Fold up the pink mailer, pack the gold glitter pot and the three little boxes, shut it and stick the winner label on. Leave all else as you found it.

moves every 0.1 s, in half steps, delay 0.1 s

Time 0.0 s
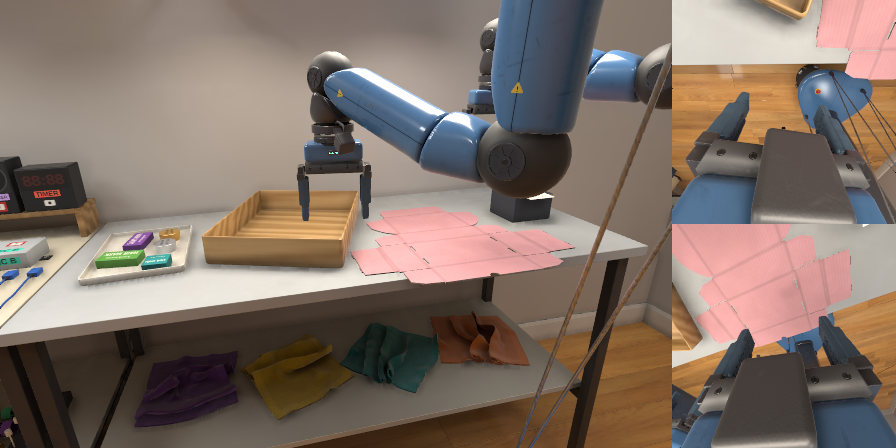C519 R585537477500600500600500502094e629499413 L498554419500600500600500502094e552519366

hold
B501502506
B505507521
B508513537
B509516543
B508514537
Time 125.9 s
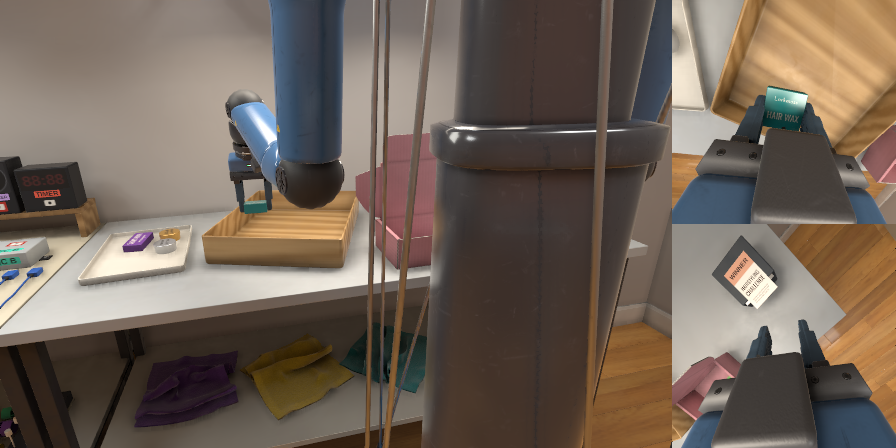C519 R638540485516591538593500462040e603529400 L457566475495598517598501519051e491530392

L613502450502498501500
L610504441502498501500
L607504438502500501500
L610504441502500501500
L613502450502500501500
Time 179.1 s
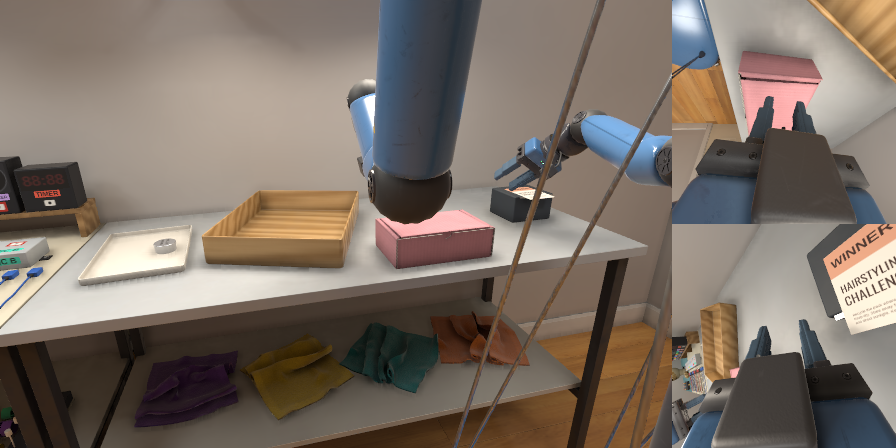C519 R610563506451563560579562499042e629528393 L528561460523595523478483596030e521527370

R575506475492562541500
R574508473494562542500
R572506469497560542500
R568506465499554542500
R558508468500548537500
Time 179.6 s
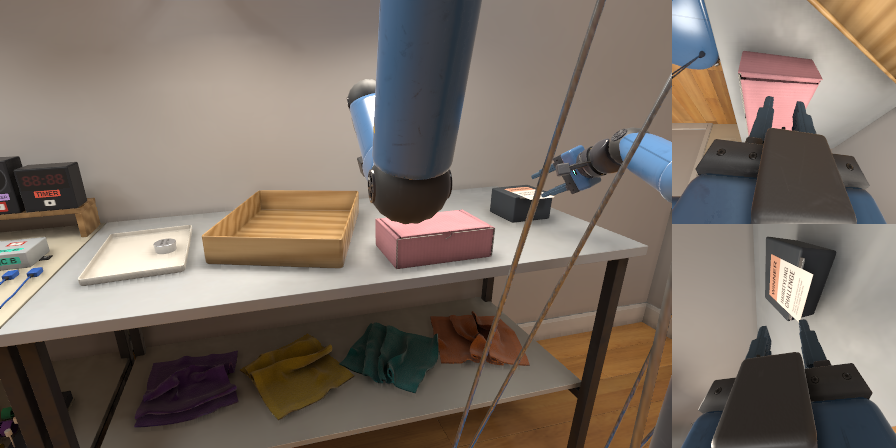C519 R631564498469552580535584459042e628530376 L528561460523595523478483596030e521527370

R538506478501532526500
R519504487501516513500
R508502496500508503500
hold
R500500500500500500500
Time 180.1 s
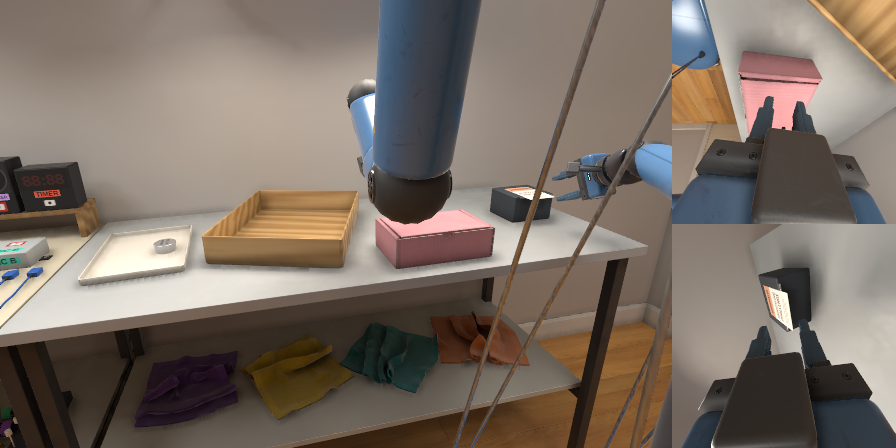C519 R638565494480547586511588454042e625530368 L528561460523595523478483596030e521527370

hold
hold
R493522527
R487540552
R487532555 L500500500
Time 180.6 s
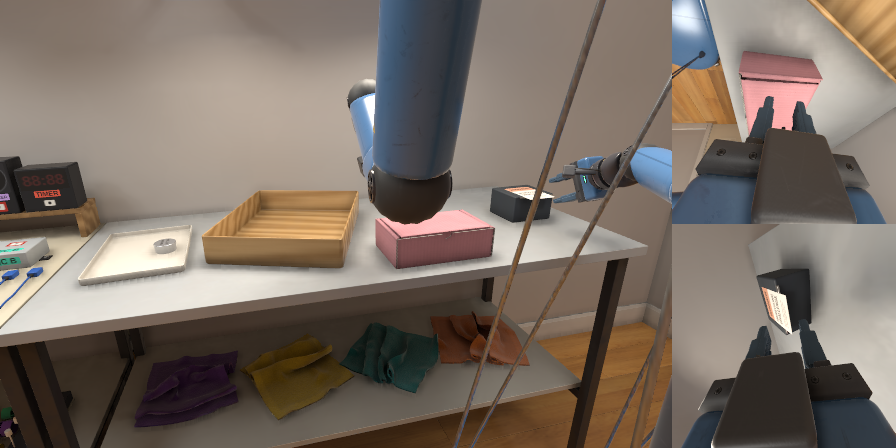C519 R637570500479547586511588454042e627530373 L528561460523595523478482596030e521527370

R490516547
R489504542
R490498535
R494498518
hold
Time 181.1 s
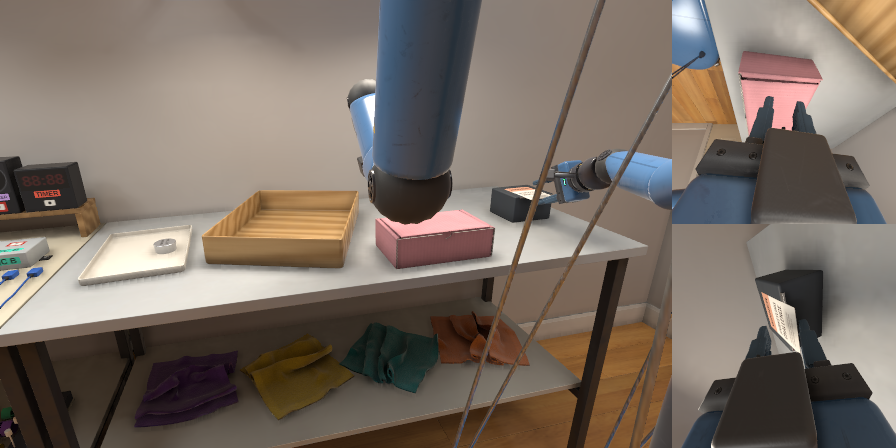C519 R634572510479547586511588454042e629530382 L528561460523595523478482596030e521527370

R500500500
R500500500500500500460
R500500500500500500460
R500498500500500500460
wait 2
R500500500500500500471
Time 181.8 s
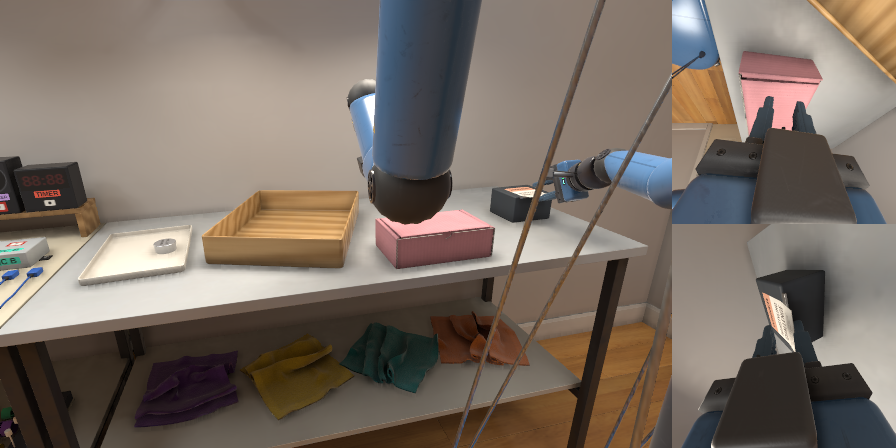C519 R634572510479547586511588454014e629530383 L528561460523595523478482596030e521527370

hold
hold
hold
hold
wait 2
R500490500
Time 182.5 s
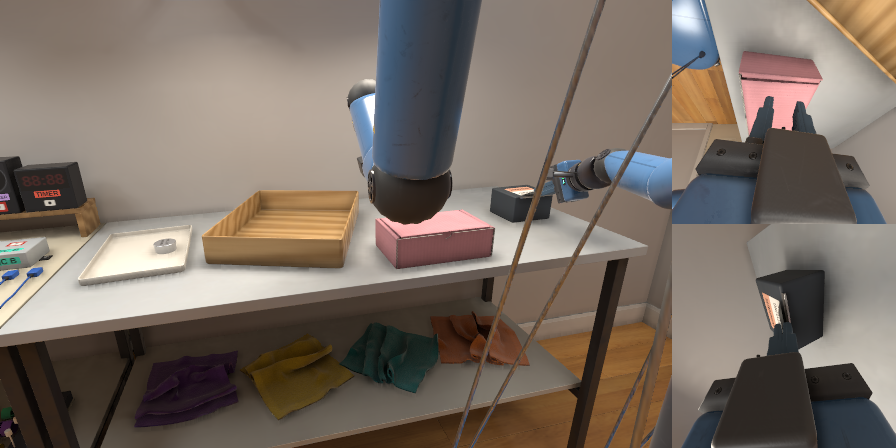C519 R634572510479547586511588454000e629530383 L528561460523595523478482596030e521527370

R501480498
R502474494
R503470490
R505464479
R506460468
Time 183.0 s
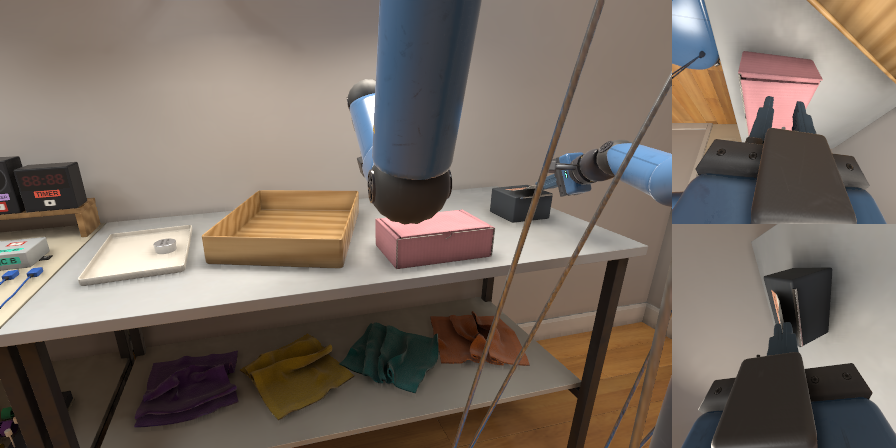C519 R635565509479547586511588454000e629530380 L528561460523595523478483596030e521527370

R509460454
R508460444500496500500
R488464442502484501500
R458472445503468502500
R425486460503450502500
